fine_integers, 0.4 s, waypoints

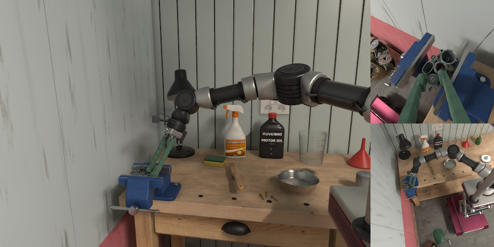R 283 698 1004, -33 42 -85, 75 66 4, 25. Camera -536 391 1356, 95 22 -22, 22 -98 -3
28311,69805,100372,-10688,-23987,-3542,2516

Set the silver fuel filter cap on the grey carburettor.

28285,69783,100295,-10691,-23988,-3540,4045
